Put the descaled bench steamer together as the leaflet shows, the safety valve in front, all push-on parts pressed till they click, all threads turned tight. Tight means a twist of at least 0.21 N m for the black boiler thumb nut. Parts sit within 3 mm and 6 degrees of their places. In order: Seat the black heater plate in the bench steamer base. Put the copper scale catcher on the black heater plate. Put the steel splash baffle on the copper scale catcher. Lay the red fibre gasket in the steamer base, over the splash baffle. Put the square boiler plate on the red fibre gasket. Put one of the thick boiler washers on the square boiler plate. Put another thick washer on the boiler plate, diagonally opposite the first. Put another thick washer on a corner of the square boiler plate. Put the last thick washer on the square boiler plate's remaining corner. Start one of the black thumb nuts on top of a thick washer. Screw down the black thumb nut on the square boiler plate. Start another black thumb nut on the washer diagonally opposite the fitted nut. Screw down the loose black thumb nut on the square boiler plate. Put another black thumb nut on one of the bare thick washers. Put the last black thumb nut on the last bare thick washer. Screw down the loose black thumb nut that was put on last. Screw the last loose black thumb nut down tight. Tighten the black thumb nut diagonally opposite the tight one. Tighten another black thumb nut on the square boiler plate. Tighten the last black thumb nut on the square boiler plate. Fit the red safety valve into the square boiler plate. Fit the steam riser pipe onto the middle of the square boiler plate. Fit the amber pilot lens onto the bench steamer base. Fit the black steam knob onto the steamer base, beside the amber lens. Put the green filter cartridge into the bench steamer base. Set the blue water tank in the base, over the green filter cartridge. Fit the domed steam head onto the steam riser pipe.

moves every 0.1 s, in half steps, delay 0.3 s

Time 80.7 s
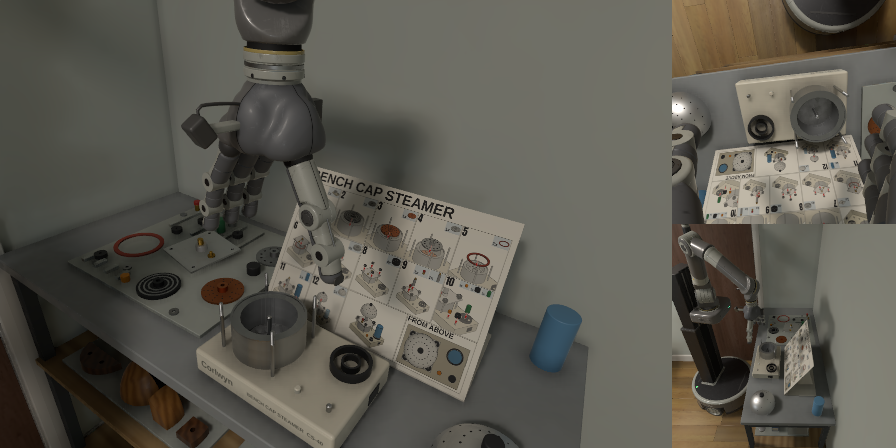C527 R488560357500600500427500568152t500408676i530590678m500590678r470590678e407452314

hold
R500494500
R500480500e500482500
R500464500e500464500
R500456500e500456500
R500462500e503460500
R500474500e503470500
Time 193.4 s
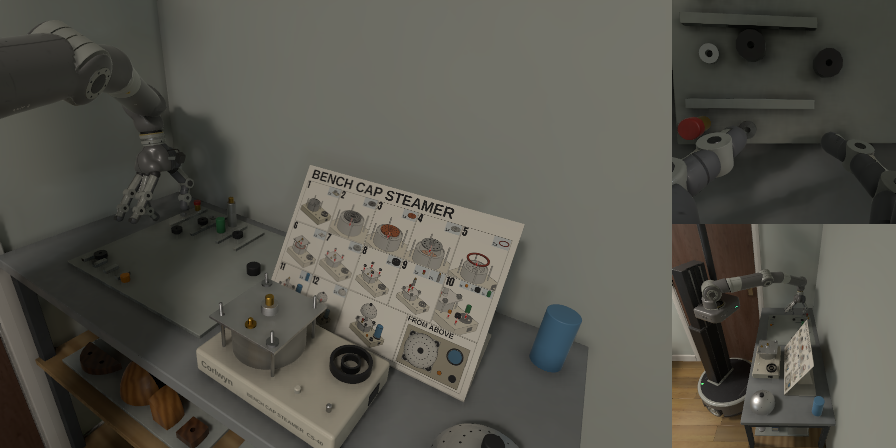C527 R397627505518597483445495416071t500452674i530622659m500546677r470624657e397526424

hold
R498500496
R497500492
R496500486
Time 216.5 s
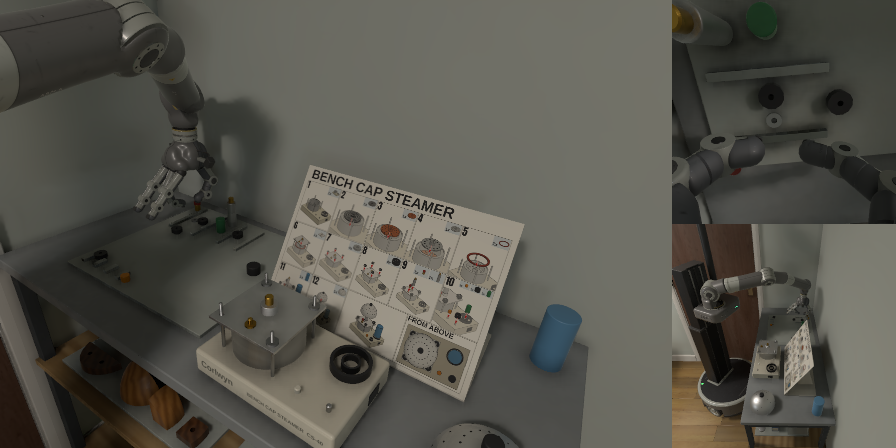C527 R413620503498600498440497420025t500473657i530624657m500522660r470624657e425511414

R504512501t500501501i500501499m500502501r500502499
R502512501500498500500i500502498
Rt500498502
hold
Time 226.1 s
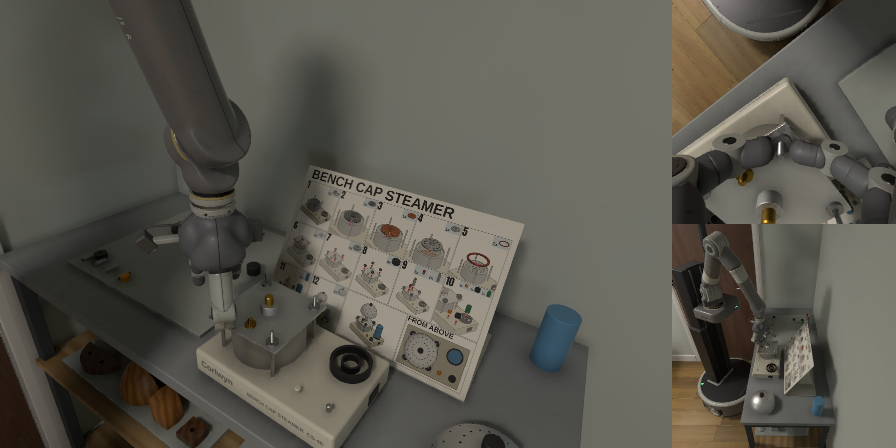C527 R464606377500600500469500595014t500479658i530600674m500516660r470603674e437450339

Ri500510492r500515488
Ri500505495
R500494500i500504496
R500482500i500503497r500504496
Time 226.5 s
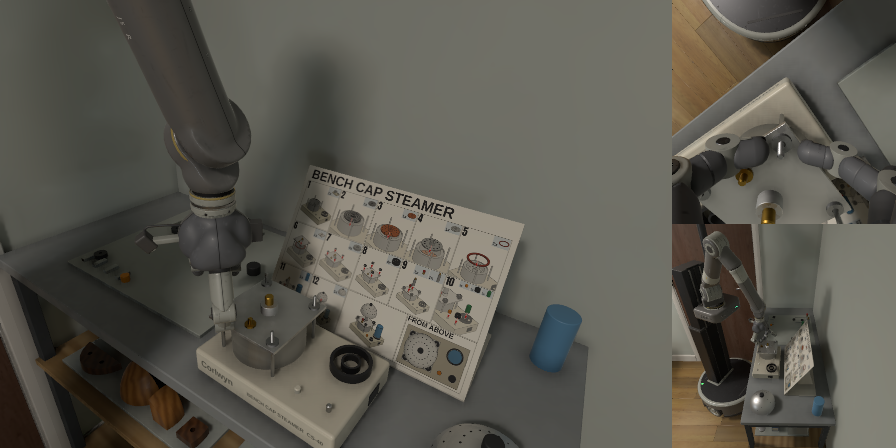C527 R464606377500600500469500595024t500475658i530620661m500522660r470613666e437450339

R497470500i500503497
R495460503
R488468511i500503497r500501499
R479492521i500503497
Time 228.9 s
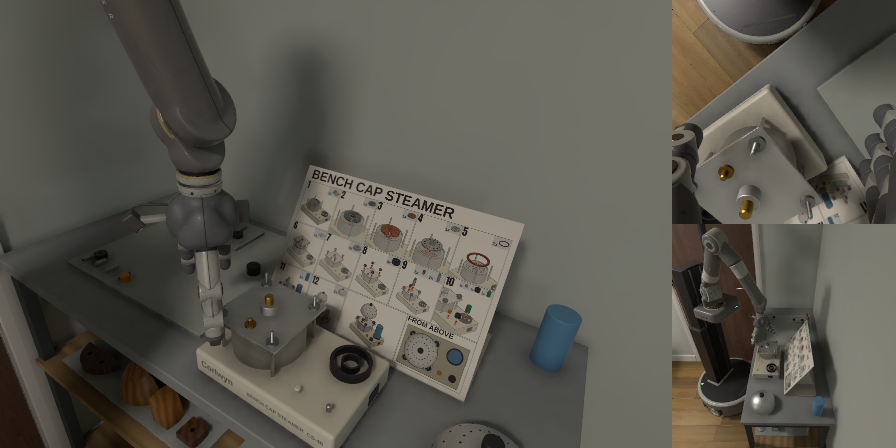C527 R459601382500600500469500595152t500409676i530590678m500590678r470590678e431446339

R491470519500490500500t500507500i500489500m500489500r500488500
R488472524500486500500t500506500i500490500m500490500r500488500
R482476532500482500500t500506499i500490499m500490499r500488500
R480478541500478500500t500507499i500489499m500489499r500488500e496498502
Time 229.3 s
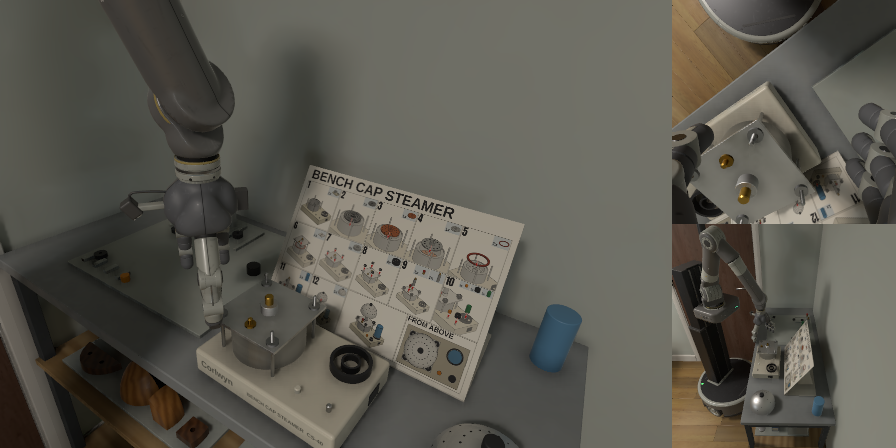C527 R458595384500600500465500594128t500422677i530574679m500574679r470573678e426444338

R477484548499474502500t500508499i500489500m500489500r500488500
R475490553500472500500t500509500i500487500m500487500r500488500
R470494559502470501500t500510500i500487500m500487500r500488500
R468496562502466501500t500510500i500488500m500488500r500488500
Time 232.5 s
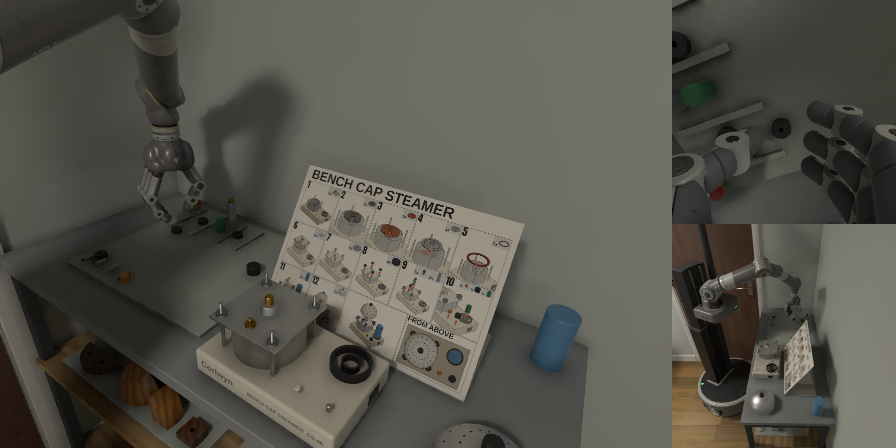C527 R409614483500600500421500439037t500468676i530529678m500529678r470529678e433493404

R497508503
hold
hold
hold
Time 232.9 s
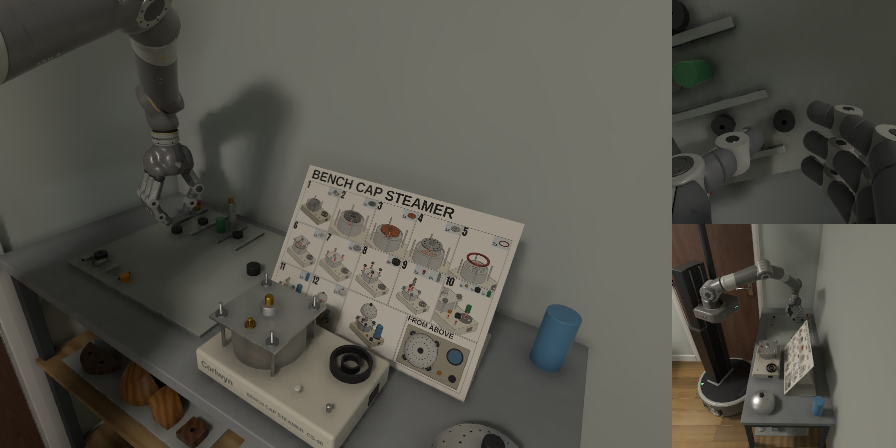C527 R408618486500600500424500435037t500468676i530529678m500529678r470529678e432496406

hold
R500510500
R501520498
R501524498
R500522500
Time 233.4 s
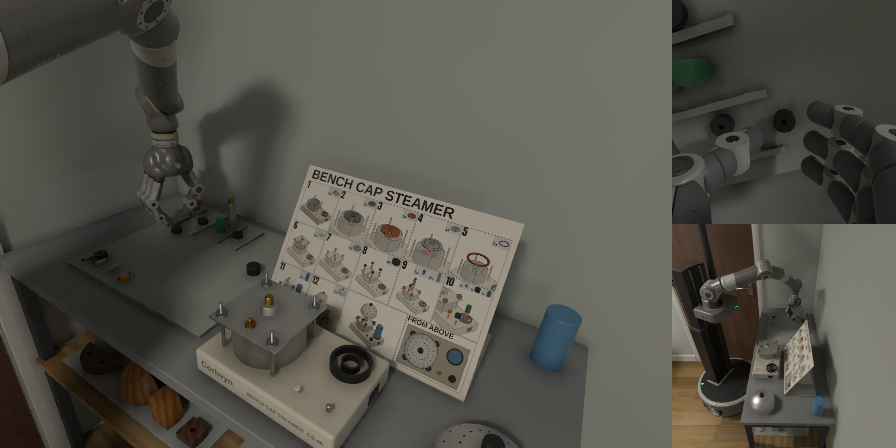C527 R408618486500600500424500435037t500468676i530529678m500529678r470529678e432496406

R498520499
R498518499
R500518500
R500516500
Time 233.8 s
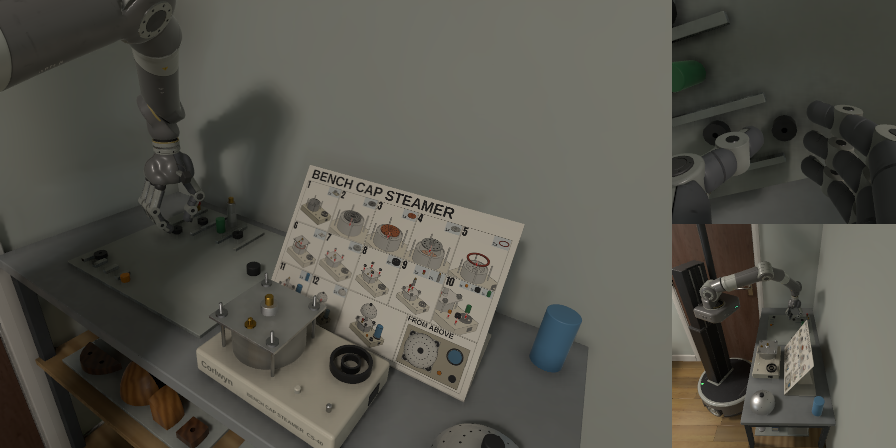C527 R408624485500600500424500435037t500468676i530529678m500529678r470529678e432499407

R500514500
R500510500
hold
hold
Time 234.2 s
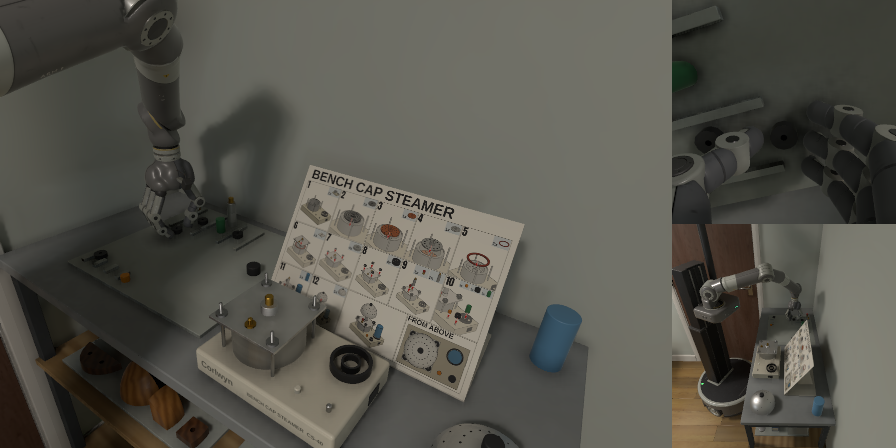C527 R408627486500600500424500435037t500468676i530529678m500529678r470529678e432501408

hold
Rt500505500i500495500m500495500r500495500
hold
Rt500505500i500495500m500495500r500495500
Rt500505500i500495500m500495500r500495500
Rt500502500i500499500m500500501r500499500
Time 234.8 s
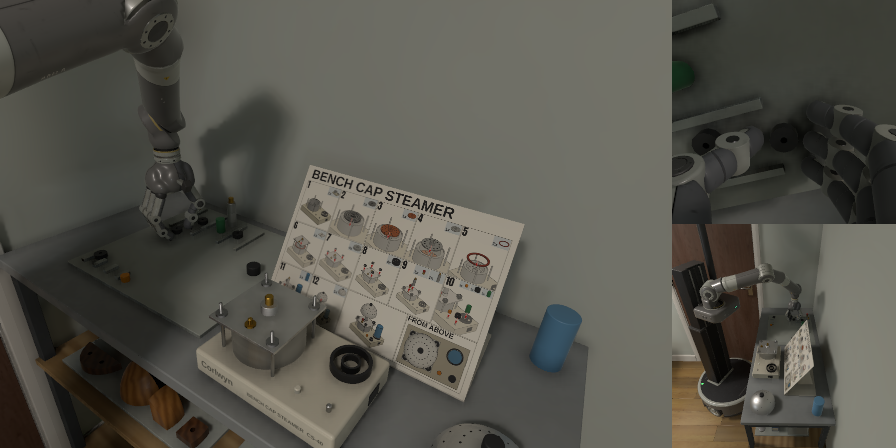C527 R408628486500600500424500435033t500470676i530527678m500527678r470527678e432502408

Rt500507498i500497499m500496499r500496499
Rt500515494i500492497m500492497r500492497
Rt500520492i500489497m500488496r500489497
R500498500t500516494i500492498
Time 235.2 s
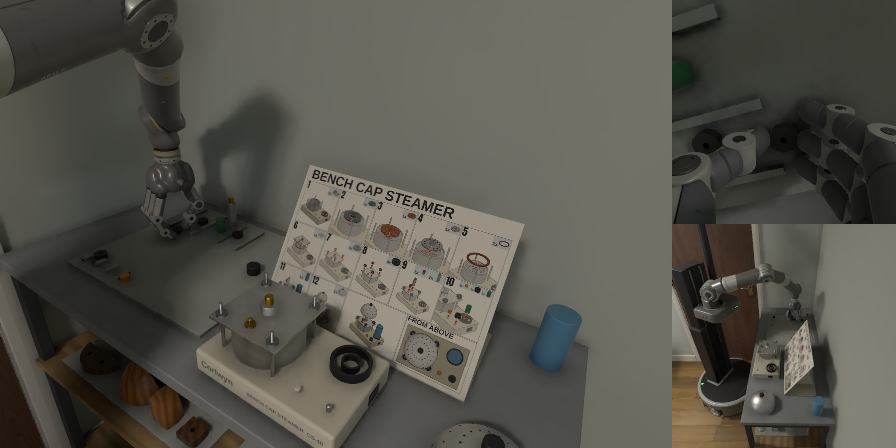C527 R408628486500600500424500435025t500475676i530523678m500523678r470523678e432502408

R500492500t500511496m500485495r500496499
R500484500t500507498i500500501m500486496r500499500
R500480497t500503500i500502501m500487497r500502501
R500478497t500501500i500503501m500489497r500504501
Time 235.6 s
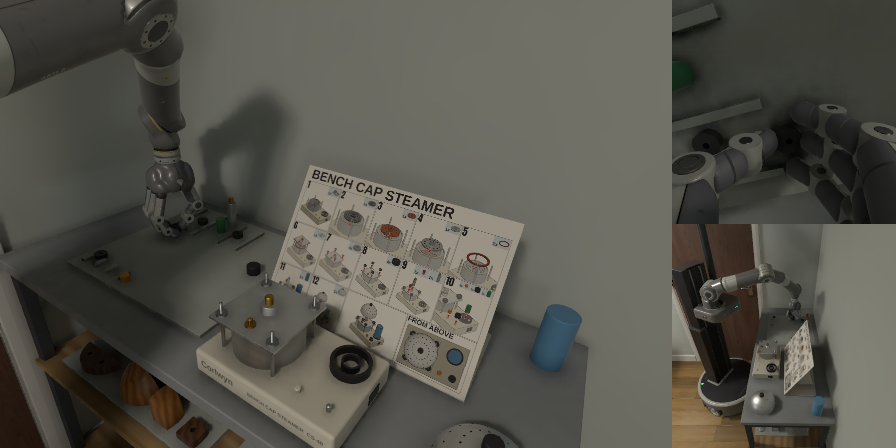C527 R408628486500600500424500435020t500483673i530513675m500526679r470513675e432501408

R500476500t500500501i500504502m500491498r500504502
R500482500t500499501i500504502r500504502
R500492500499500502500i500504501m500493498r500503501
R500498500t500500499m500494498
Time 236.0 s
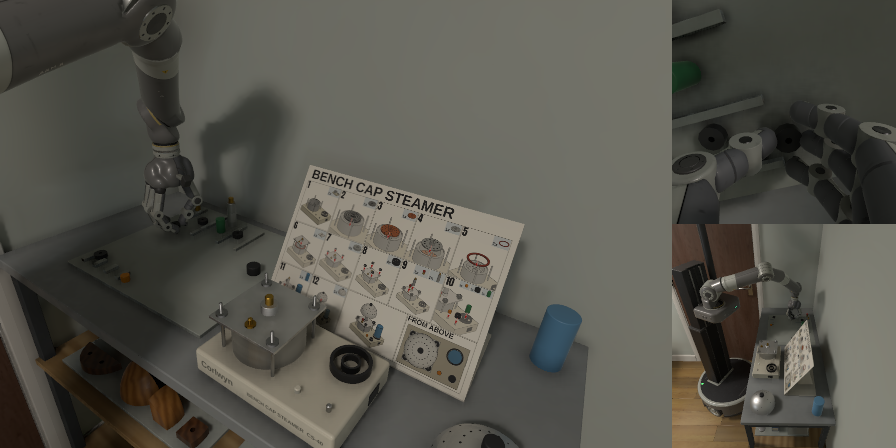C527 R408623485500600500424500435021t500480675i530515676m500525679r470515676e432498407

Rt500500499r500502500
Rm500496499
R503492497t500502499m500496499
R505480494t500505499i500499500m500495499r500499500
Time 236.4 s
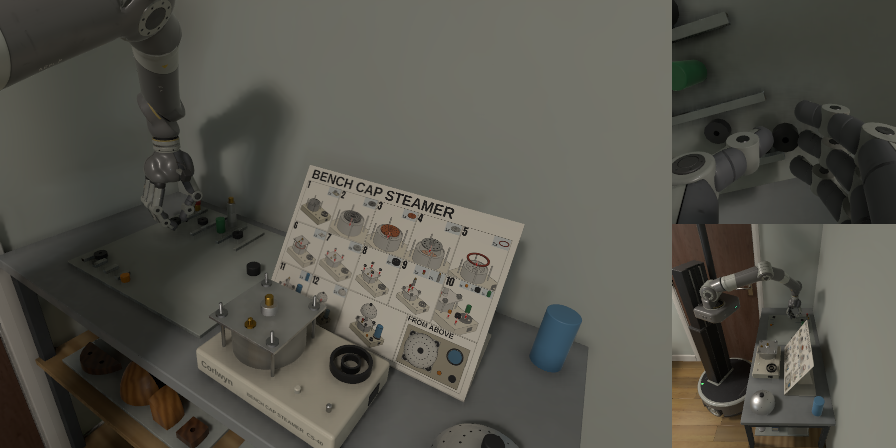C527 R408621486500600500424500435023t500477676i530519677m500523678r470518677e432498407

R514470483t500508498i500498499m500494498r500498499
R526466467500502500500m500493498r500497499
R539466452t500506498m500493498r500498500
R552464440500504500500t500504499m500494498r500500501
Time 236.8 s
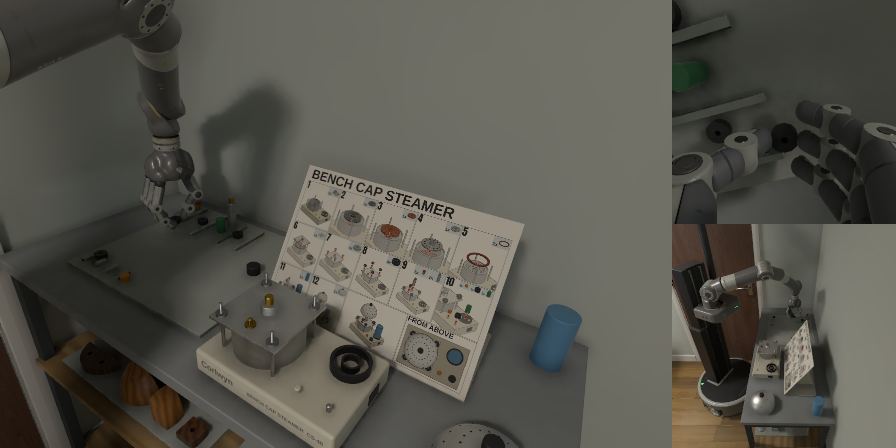C527 R409619485500600500424500435022t500477675i530519677m500522678r470519677e433494404

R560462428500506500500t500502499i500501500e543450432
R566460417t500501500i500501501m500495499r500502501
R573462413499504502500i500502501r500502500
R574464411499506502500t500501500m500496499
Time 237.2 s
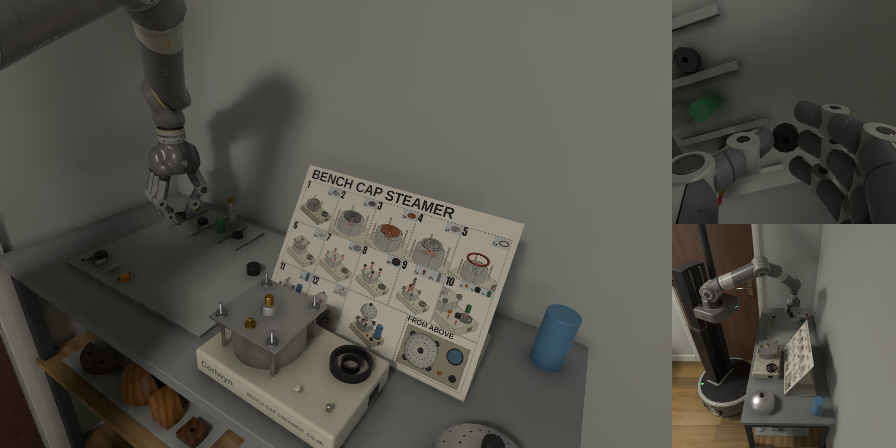C527 R418611473500600501422500437022t500478675i530517677m500523679r470517677e441484392

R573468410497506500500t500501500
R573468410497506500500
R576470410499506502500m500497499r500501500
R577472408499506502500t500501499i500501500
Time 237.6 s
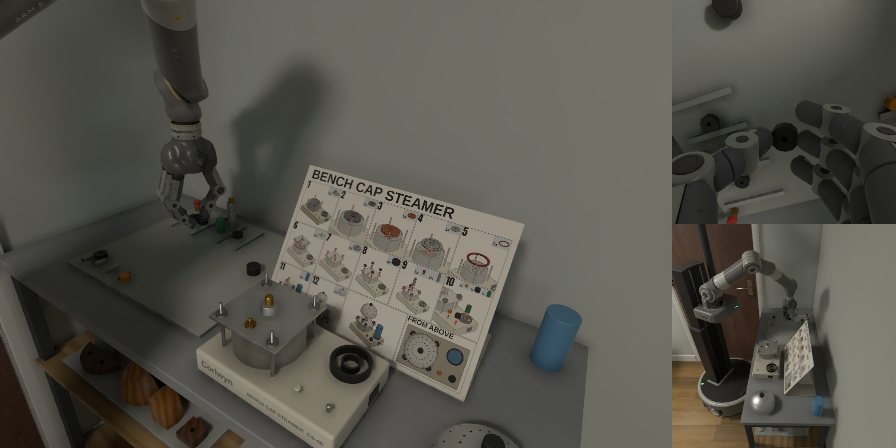C527 R434603454500600501420501440022t500477676i530519677m500522679r470519678e447472374

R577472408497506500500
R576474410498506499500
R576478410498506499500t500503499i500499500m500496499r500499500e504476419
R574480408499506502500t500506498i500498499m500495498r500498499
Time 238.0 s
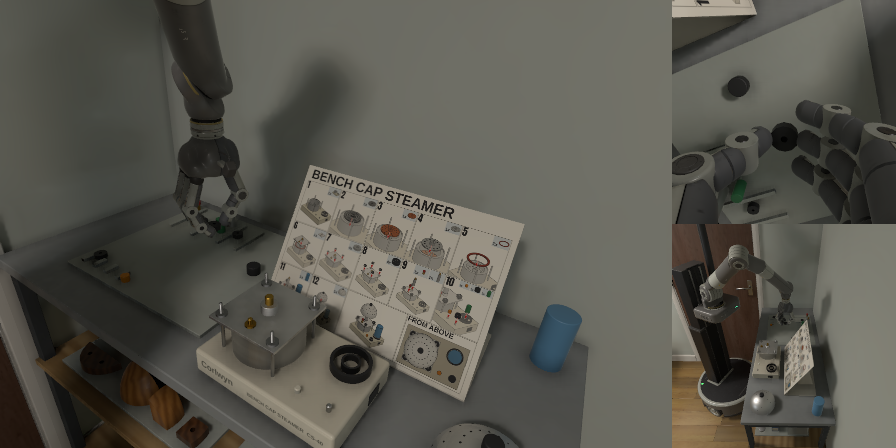C527 R450596433499600501417500444023t500476676i530520678m500522678r470520678e449463355

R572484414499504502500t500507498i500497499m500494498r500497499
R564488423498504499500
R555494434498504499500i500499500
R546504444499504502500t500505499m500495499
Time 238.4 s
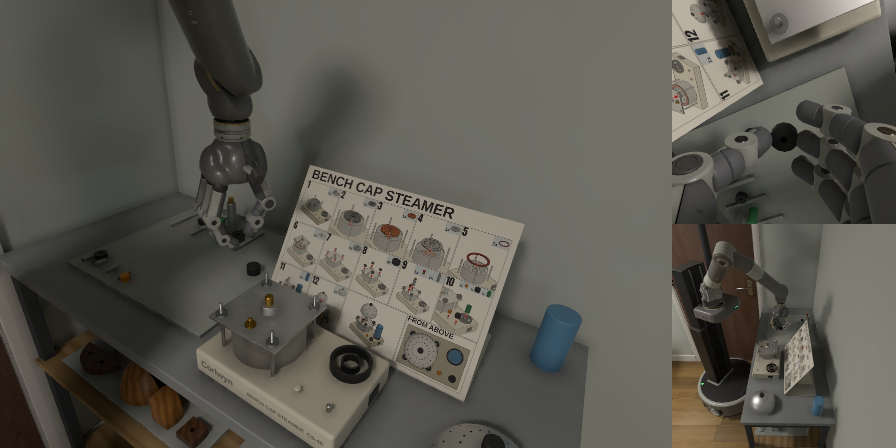C527 R467591413500600501415500447022t500477675i530519677m500522678r470519677e449458337

R534514461t500504499i500501501r500500501
R517522480498502499500t500503500m500495499r500501501
R504520495t500501500m500495499
Ri500501500m500496499r500501500
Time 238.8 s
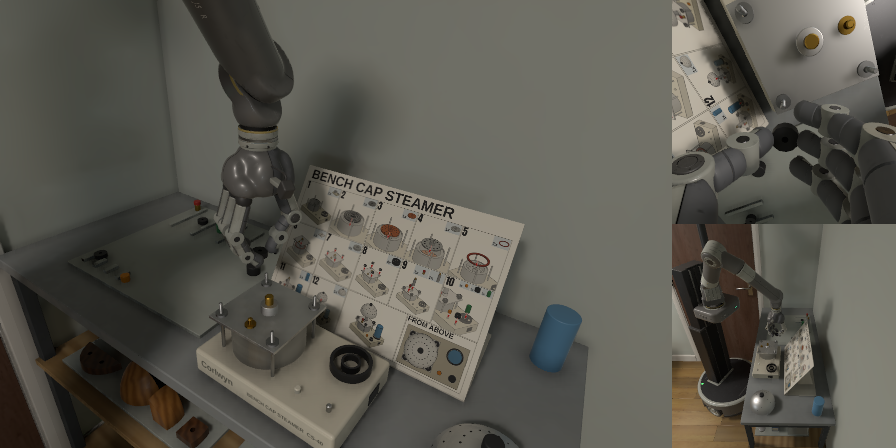C527 R478591399499600501414500450021t500478675i530517677m500523679r470517677e450458329

R501500498500500500500t500501499
R501500498t500501499i500501500r500502500
R500500500m500497499
Rt500501500i500501500
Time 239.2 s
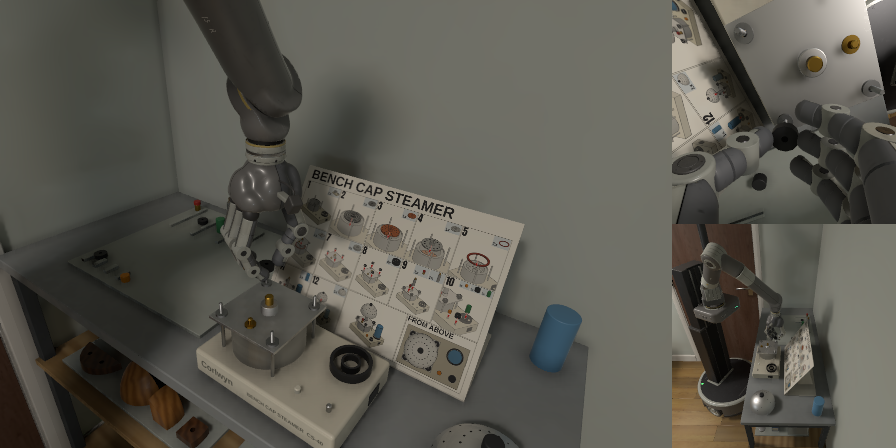C527 R479594398500600500413500450022t500477676i530519678m500523679r470518678e451459330

R499500502
R497502500t500503499m500496499r500499500
R500504500i500499500
R500506500
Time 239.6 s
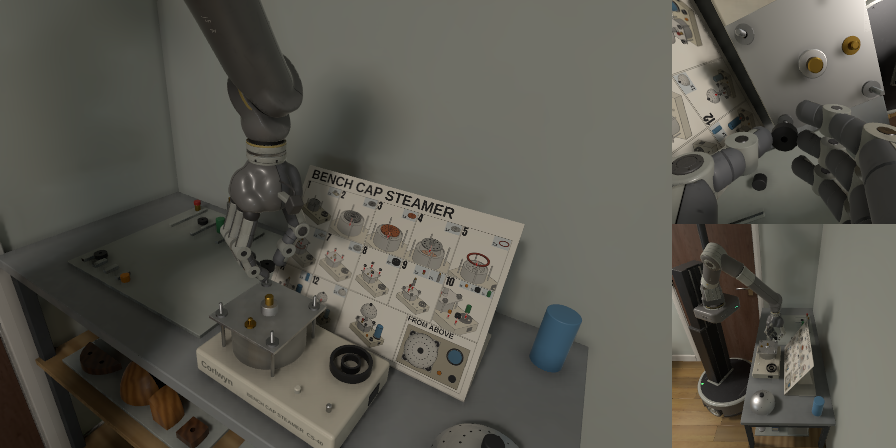C527 R479594398500600500413500450023t500476676i530520678m500522679r470520678e451459330

R500508500
R500512500
R500514500t500502499
R500514500i500501500m500497499
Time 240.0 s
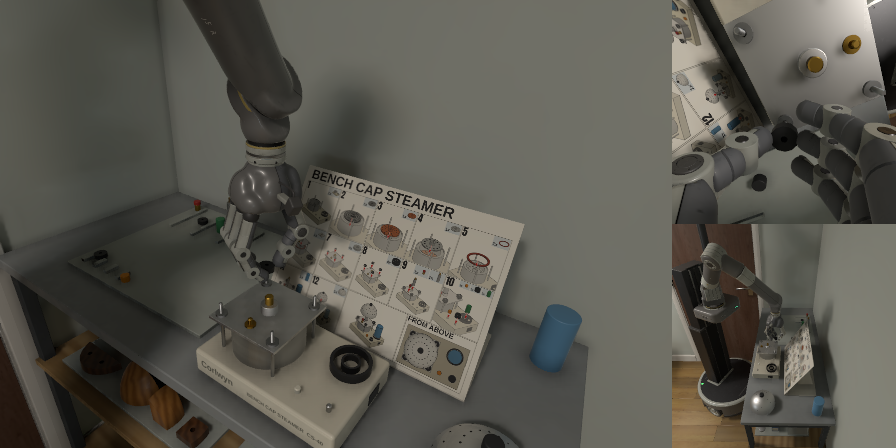C527 R479595398500600500413500450022t500477676i530519678m500522679r470519678e452460330

R498512499
R500510500
R500508500t500503499i500499500m500496499
R500506500t500504499m500495499r500499500
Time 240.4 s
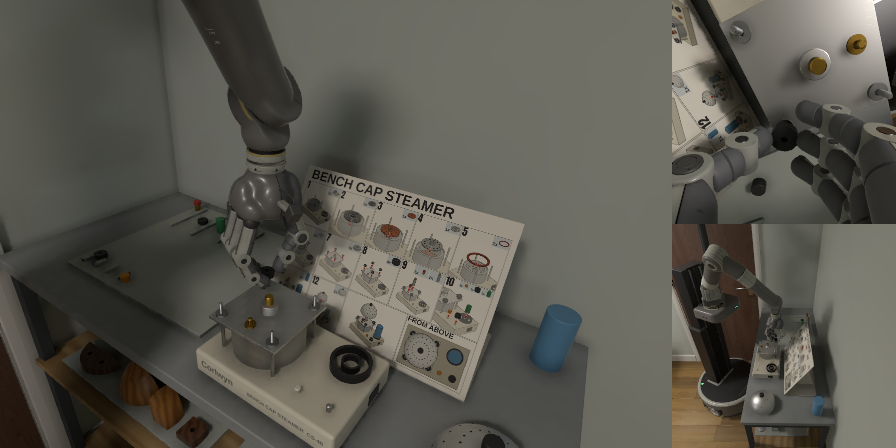C527 R479598398500600500413500450022t500477676i530519678m500522679r470519678e453461331

Rt500504499m500494498
hold
Rm500495499
Rt500503500
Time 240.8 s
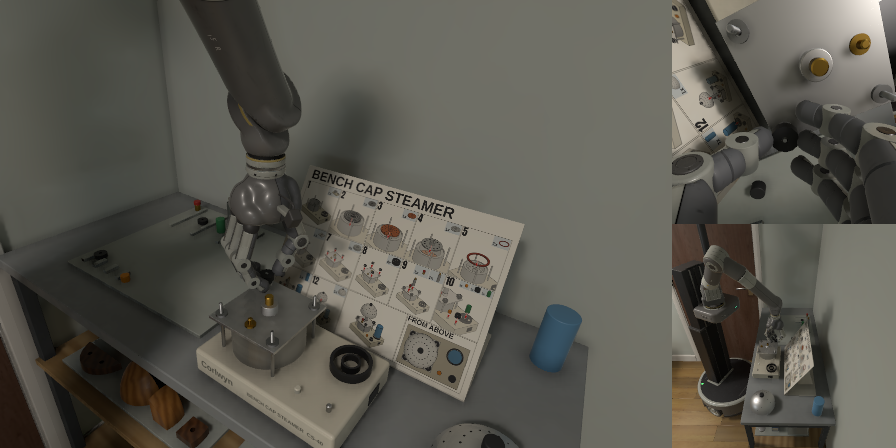C527 R479600398500600500413500450022t500478675i530519678m500522678r470518678e454462332

R500502500500524500500
R500502500500566500500t500502500
R500504500500594500500t500501500m500495499r500501500
R500504500500604500500i500501500m500496499
R498502499500604500500t500501500
R500502500500604500500t500501500r500501500
